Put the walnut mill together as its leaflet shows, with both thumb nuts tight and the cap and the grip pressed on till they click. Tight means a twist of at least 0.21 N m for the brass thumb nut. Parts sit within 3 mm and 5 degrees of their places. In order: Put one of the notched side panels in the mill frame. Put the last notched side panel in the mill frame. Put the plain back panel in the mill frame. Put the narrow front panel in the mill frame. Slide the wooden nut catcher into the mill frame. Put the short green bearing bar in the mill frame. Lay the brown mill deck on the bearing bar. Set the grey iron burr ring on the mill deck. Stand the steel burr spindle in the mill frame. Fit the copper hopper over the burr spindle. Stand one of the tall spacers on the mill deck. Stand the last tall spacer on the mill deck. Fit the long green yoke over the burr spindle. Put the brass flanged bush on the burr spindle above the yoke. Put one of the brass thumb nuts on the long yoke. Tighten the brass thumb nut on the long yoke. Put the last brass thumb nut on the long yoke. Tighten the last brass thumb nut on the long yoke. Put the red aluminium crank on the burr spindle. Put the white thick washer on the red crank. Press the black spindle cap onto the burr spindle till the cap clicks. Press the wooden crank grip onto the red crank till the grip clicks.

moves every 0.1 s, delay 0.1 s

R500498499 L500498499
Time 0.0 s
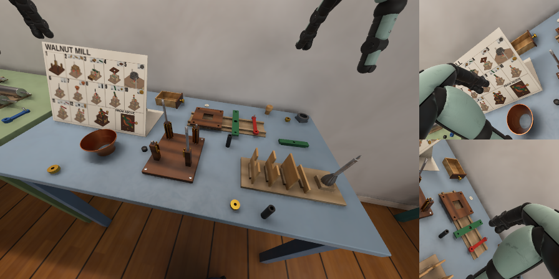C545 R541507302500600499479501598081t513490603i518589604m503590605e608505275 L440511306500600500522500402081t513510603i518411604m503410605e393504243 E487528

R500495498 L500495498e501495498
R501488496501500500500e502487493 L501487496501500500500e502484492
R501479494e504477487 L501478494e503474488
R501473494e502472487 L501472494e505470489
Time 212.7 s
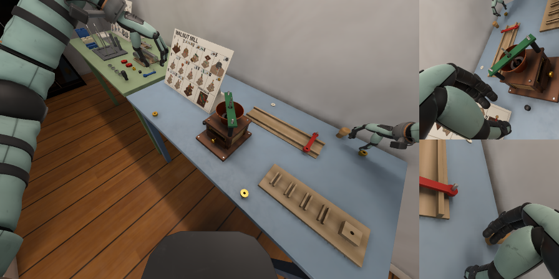C553 R647609328499600500497500600042t513512605i518566605m504567605e634567234 L461546357501600500402501483029t513481605i518440605m503440605e411539298 E500543

R540516492500514499500
R523510495500509499500
hold
R499498500
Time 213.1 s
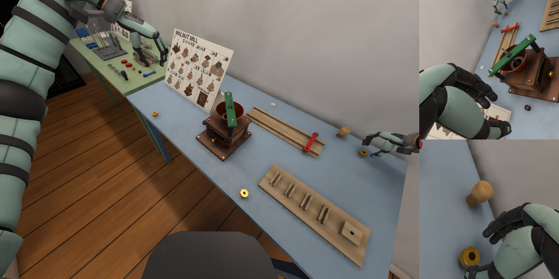C553 R661616325499600500514500599042t513512605i518566605m504567605e633570234 L460546357501600500402501483029t513481605i518440605m503440605e411539298 E500543

hold
R498499499
R498505500
R498510500501500500500
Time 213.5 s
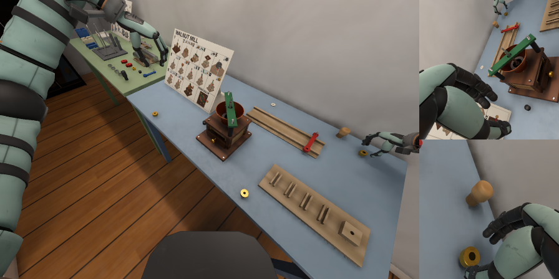C553 R661616325500600500514500599042t513512605i518566605m504567605e633570234 L461546357501600500402501483029t513481605i518440605m503440605e411539298 E500543

R498512500
R498512499
R498506499
R499501499
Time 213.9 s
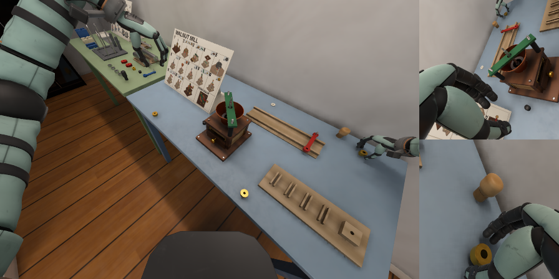C553 R660622326500600500514500599042t513512605i518566605m504567605e632573234 L461546357501600500402501483029t513481605i518440605m503440605e411539298 E500543

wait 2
Rt500503500i500498500m500498500
Rt500505500i500495500m500495500
Rt500505500
Rt500505500i500496500m500496500
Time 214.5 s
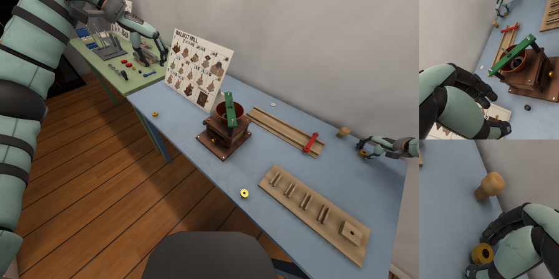C553 R660622326500600500514500599036t513515605i518564605m504564605e632574235 L461546357501600500402501483029t513481605i518440605m503440605e411539298 E500543

Rt500505500i500496500m500496500
Ri500496500m500496500
Rt500504500i500496500m500496500
Rt500505500i500496500m500496500
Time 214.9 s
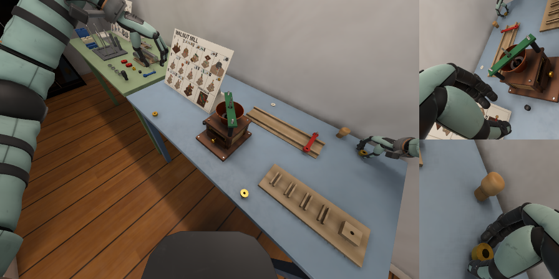C553 R660622326500600500514500599027t513520605i518559605m504559605e632574235 L461546357501600500402501483029t513481605i518440605m503440605e411539298 E500543

Rt500505500i500496500m500496500
Rt500505500i500496500m500496500
Rt500499500i500496500m499500500
Ri500496500m500501500
Rt500506498i500498499m500498499
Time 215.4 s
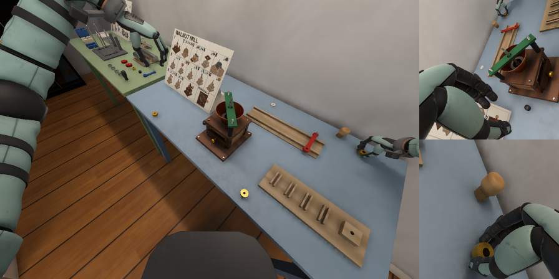C553 R660622326500600500514500599020t513523605i518554605m504556605e632574235 L461546357501600500402501483029t513481605i518440605m503440605e411539298 E500543

Rt501513497i500496499m500496499
R499496499t501511497i500498499m500497499
R499487499t501508498
R495478499500499499500t500508498i500496499m500496499
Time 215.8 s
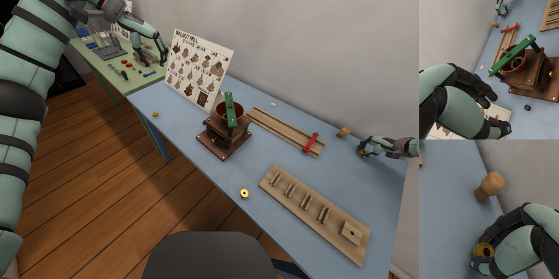C553 R660622326500600500514500599018t513525604i518554605m503556605e632573235 L461546357501600500402501483029t513481605i518440605m503440605e411539298 E500543

R481475502500494500500t500509498i500494498
R465475505500488500500
R456476507500485500500t500510497i499494498m500495498
R452479507500483500500t501512497i499494498
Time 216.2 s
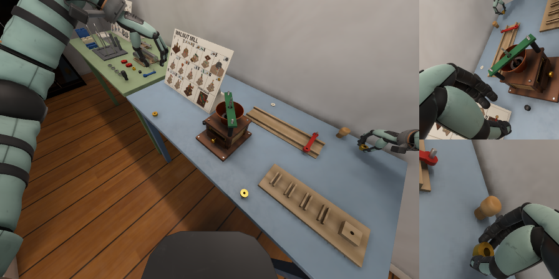C553 R652613327501600500504500600017t513525604i518553605m503556605e634569233 L460546357501600500402501483029t513481605i518440605m503440605e411539298 E500543

R450480508500483501500t501513496i499493498m501494498
R450480508500483501500
R450479507500482501500
R450479507500482501500e497500519
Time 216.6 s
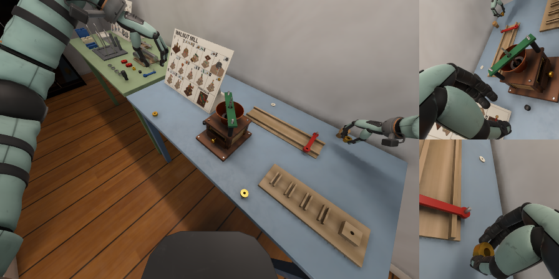C553 R634606331501600500483500598017t513525604i517553605m503556605e634566236 L461546357501600500402501483029t513481605i518440605m503440605e411539298 E500543

R450479508500483501500e495502523
R450479508500483500500
R450479508500482500500
R450479508500482501500
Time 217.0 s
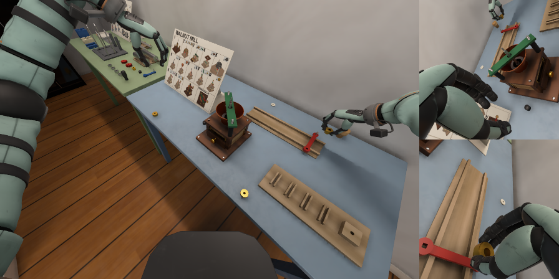C553 R610597335501600500455500589017t513525604i517553605m504556605e633565244 L461546357501600500402501483029t513481605i518440605m503440605e411539298 E500543

R450479508500483501500
R450479508501483501500
R450479508501483501500
R450479508500483501500
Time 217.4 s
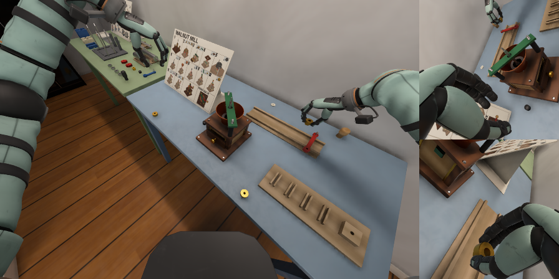C553 R589589339501600500433500574017t513525604i517553605m504556605e629564257 L461547356501600500402501483029t513481605i518440605m503440605e411539298 E500543

R450479508500483500500
R451479507500482500500e474500539
R451479507500483501500t501511497i500494498
R451480508501483501500t501508498i500495499m500495498
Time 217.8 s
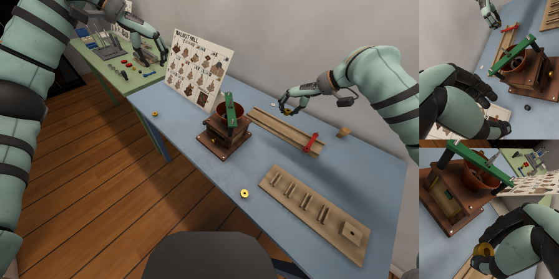C553 R570581342501600500418501557017t513525604i517553605m504556605e620563273 L461547356501600500402501483029t513481605i518440605m503440605e411539298 E500543

R451480508501483500500
R451480507500483500500t500510497
R451479507500483500500t500512497i499494498
R451479507501484501500t500513496i499493497m500494498
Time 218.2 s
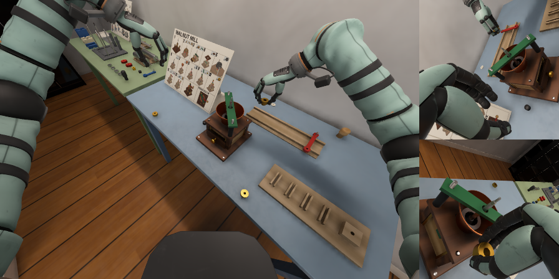C553 R548573346500600500406500533017t513525604i518554605m504556605e606559288 L461546356501600500402501483029t513481605i518440605m503440605e411539297 E500543

R452480507501484501500
R456483506501485500500i500493498
R470496504501490500500
R485508501500495500500
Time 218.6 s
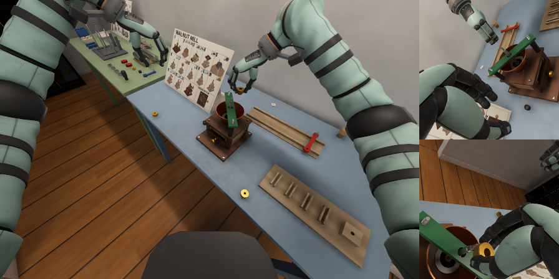C553 R525564350500600500400500505017t513525604i517553604m503556605e587551299 L461547356501600500402501483029t513481605i518440605m503440605e411539297 E500543

R496507499500498501500
R500501499
hold
R501498499501500500500t501510497i499494498
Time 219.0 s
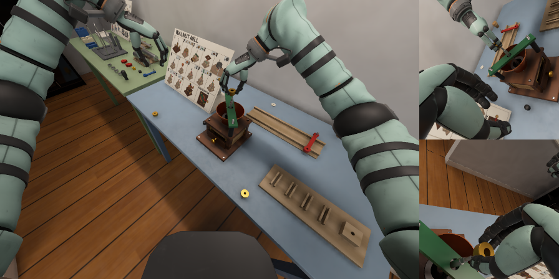C553 R520567351500600500400500500017t513525604i518553605m503556605e583553300 L461546356501600500402501483029t513481605i518440605m503440605e411539297 E500543

Rt500508498i500496499m501495498
R500499498
R502502497502500501500i500496499
R504506496504500503500
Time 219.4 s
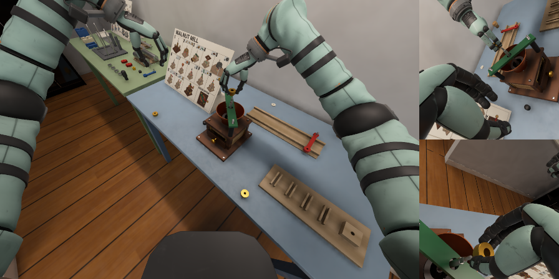C553 R520567351500600500400500500017t513525604i518553605m504556605e584553300 L461546356501600500402501483029t513481605i518440605m503440605e411539297 E500543

R503509496
R501509497
R500505498
hold
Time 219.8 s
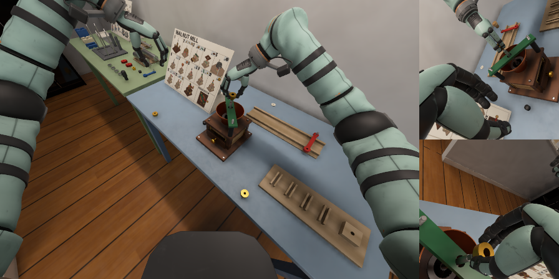C553 R521571350497600504400497500017t513525605i518553605m504556605e586557299 L461546356501600500402501483029t513481605i518440605m503440605e411539297 E500543

hold
R500498499
hold
R499502499
R499507499500500499500e494508501
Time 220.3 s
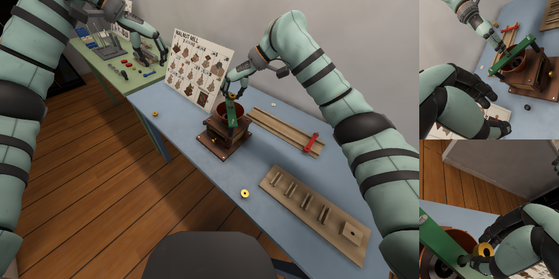C553 R521572350497600504400497500017t513525605i518553605m504556605e586558299 L461546356501600500402501483029t513481605i518440605m503440605e411539297 E500543

R500508499
R500507499
hold
R500500498
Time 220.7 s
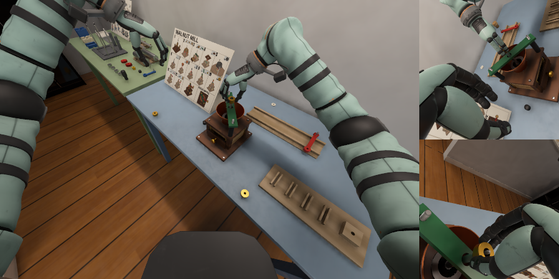C554 R521575350498600504400498500017t513525605i518553605m504556605e586561298 L461546356501600500402501483029t513481605i518440605m503440605e411538297 E500543

hold
hold
R501502499
R501505499
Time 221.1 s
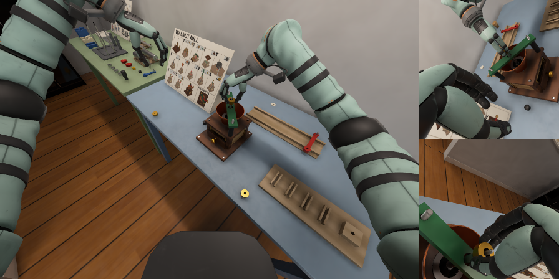C553 R521576350498600504400498500017t513525605i518553605m504556605e586561298 L461546356501600500402501483029t513481605i518440605m503440605e411538297 E500543

R501506499
R501506498
Rt501509498
R500500499
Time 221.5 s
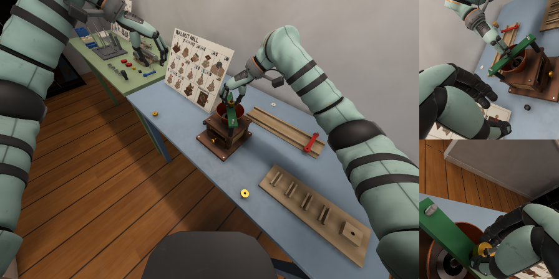C553 R521579350498600504400498500017t513525605i518553605m504556605e586563298 L461546356501600500402501483029t513481605i518440605m503440605e411538297 E500543

hold
hold
R500499499499500500500
R500501499498500499500
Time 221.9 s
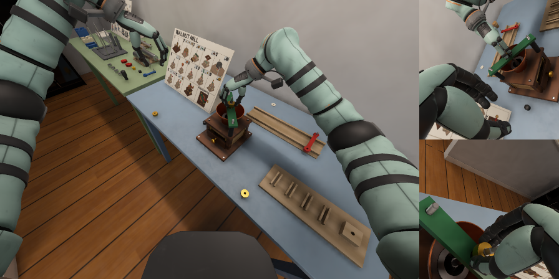C553 R521580350498600504400498500017t513524605i518553605m504555605e586563298 L461546356501600500402501483029t513481605i518440605m503440605e411538297 E500543

R500502499
R500503499
hold
R501499498
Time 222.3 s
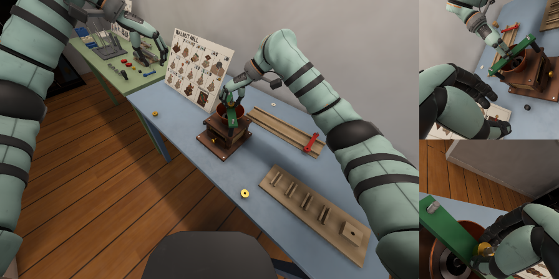C553 R521581350499600502400499500017t513524605i518553605m504555605e585564298 L461546356501600500402501483029t513481605i518440605m503440605e411538297 E500543

hold
hold
R500500499499500499500
R501501499
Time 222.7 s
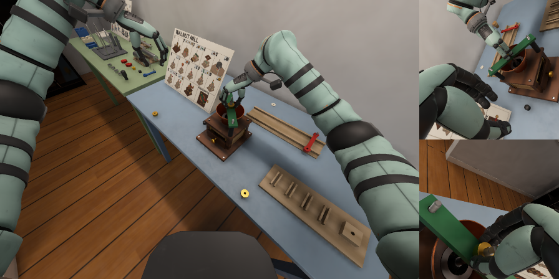C553 R521581350499600502400499500017t513524605i518553605m504555605e585564298 L461546356501600500402501483029t513481605i518440605m503440605e411538297 E500543

R501500499
hold
Rt501511497i499495498m500495498
Rt501512496i499494498
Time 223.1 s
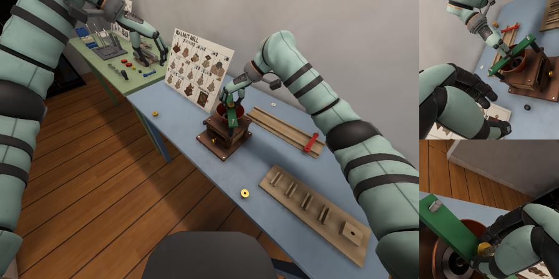C553 R521582350500600501400500500017t513525605i518553605m504555605e585564298 L461546356501600500402501483029t513481605i518440605m503440605e411538297 E500543

Rt501510498i500495499m500496499
Rt500503500i500498500m500499500
Rt500499500i500501500m500501500
Rt500498500i500502500m500501500
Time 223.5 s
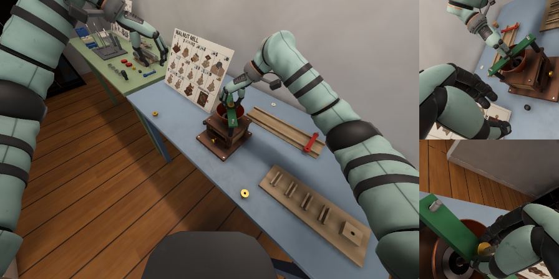C553 R521582350500600501400500500018t513524605i518553605m504556605e585564298 L461546356501600500402501483029t513481605i518440605m503440605e411538297 E500543

Rt500498500i500503500m500502500
Rt500498500i500503500m500503500
Rt500494500i500507501m500507500
Rt500492500i500511501m500510500
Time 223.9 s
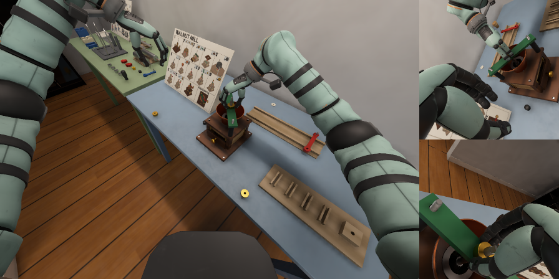C553 R521582350500600501400500500023t513522605i518555605m504558605e585564298 L461546356501600500402501483029t513481605i518440605m503440605e411538297 E500543

Ri500512500m500508500
Ri500505500m500502500
Rt499498499i500500499
Ri500498500m500498500
hold
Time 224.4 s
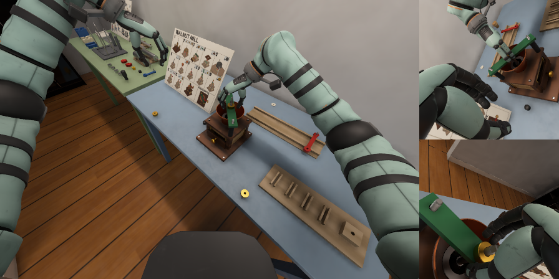C554 R521582350500600501400500500039t513515605i518566605m504565605e585564298 L461546356501600500402501483029t513481605i518440605m503440605e411538297 E500543

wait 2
R500487499 L512509487t500505500i500496500m500495500
R501474498 L523521475t500507500i500493500m500493500
R505463493500502500500 L527526470
R511456487500505500500 L529527469500501500500
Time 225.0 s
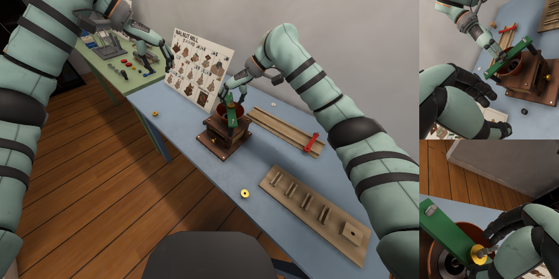C554 R521577350500600501400500500038t512514604i518564605m504565605e585560299 L466551351500600500402500482035t513484605i518437605m503437605e408543296 E500543

R522460478500510500500 L531528468
R531471469500514500500 L531528468e502526498
R537485463499517500500 L531528468e505526499
R540496461499518501500 L531528468500501500500e507524500
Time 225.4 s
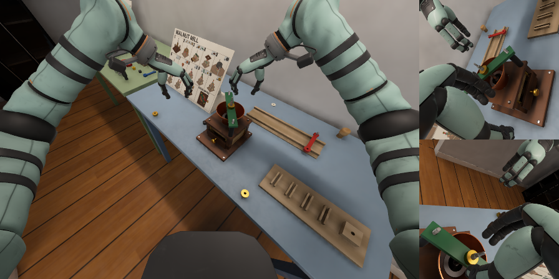C553 R528562343500600501401500512038t512514604i518564605m504565605e598552294 L477562340500600500401500483042t513488605i518433605m503433605e407554294 E500543

R540501460499518501500 L530528468
R539501460499519500500 L530527469
R539501460498519500500e540491449 L529528469
R538502461498518500500e535488445 L529528469499501500500
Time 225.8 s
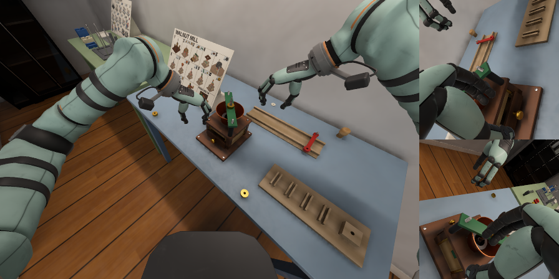C553 R545560327500600502408499539038t512514604i518564605m504564605e619550276 L490575326499600501401500484043t513488605i518433605m503433605e409563294 E500543

R533502466499515500500e528485446 L529527469
R526502473499512500500e519485454 L529528469500501499500
R514500484498507500500 L528528469
L528528469500501500500
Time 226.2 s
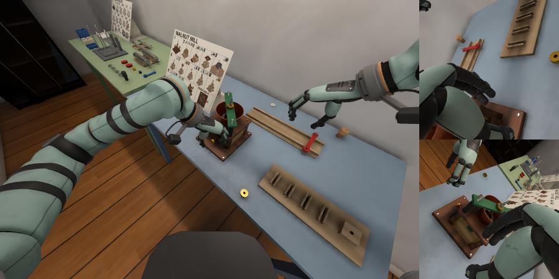C553 R562562311500600501422499562038t512514604i518564605m504564605e632544253 L505590312500600500401500485043t513488605i518433605m503433605e416573295 E500543

L528527470
R500499500500500499500 L529527469e526526494
L529527468e527528491
L529527469500501499500
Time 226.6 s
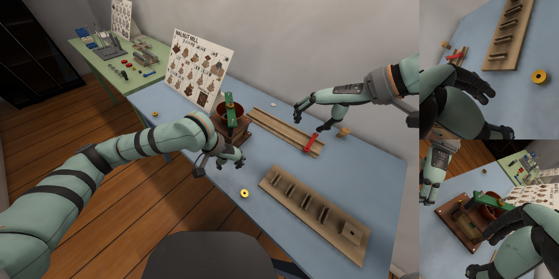C553 R563562309500600500423500564038t512514604i518564605m504564605e633543250 L517602300499600500401499486043t513488605i518433605m503433605e427583293 E500543

L527526470
L523523474501501500500
L513513484
L504503494
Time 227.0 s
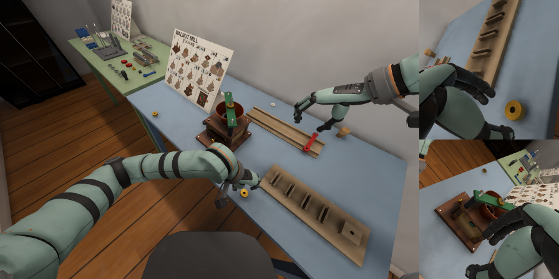C553 R563561309500600500423500564038t512514604i518564605m504564605e633543251 L531615286499600500401499487043t513488605i518433605m503433605e438592289 E500543

hold
hold
hold
L499498499
